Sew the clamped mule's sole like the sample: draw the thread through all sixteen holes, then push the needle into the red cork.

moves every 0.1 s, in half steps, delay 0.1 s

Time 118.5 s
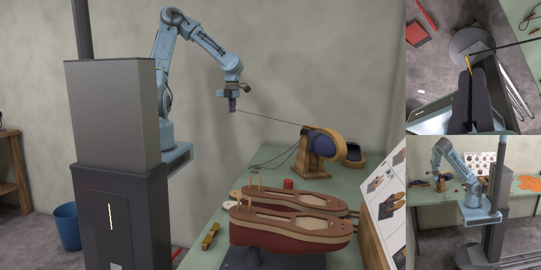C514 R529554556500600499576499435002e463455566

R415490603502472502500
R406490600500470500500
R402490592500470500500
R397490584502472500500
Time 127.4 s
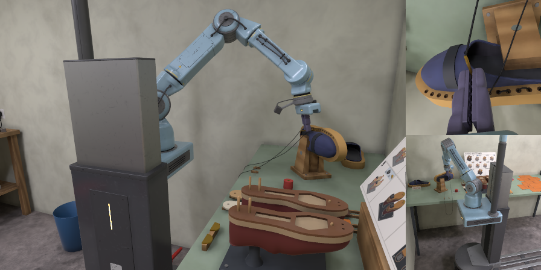C514 R594564488517598487489515598002e525468525

hold
R506500500
R520500503e513516509
R532500504
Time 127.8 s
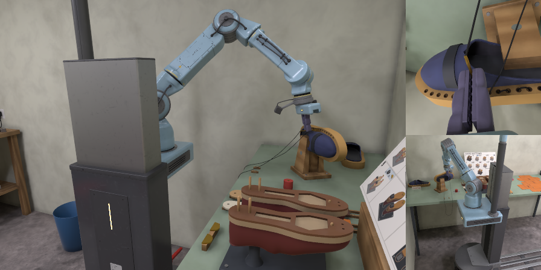C514 R595564488517598487489515598002e526468525

R536500506
R530500504
R518500503
R508500501
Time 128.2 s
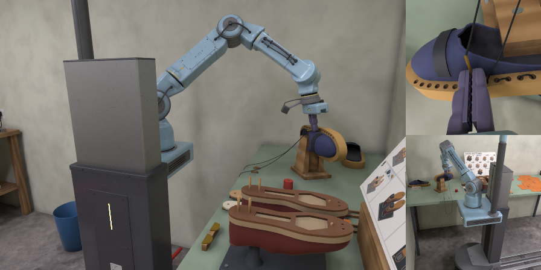C514 R602564488517598487489515598002e529472526

hold
R500500500500500500510
R500500500500500500506
hold
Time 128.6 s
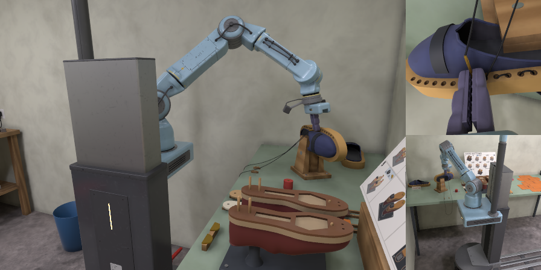C514 R603564489517598487489515598006e530473526

hold
R498492500500500502500
R494474502502500506500
R506466504505500510500
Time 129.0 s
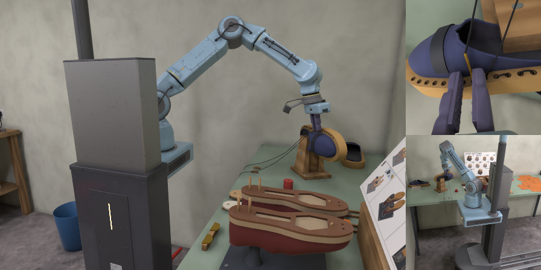C514 R602563489516598487489515598012e530473526

R534476506509500511500
R556494508513498509500
R563502510514498505500
R550514507512498503500
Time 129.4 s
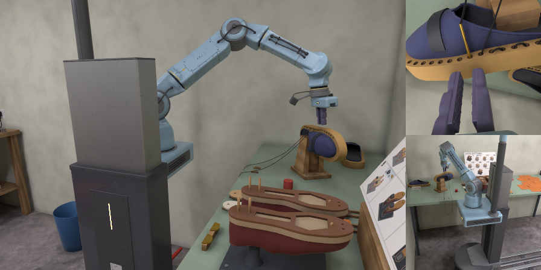C514 R610558490509599495488506599012e536479520

R522532503510500501500
R502536498506500500500
R496520500
hold
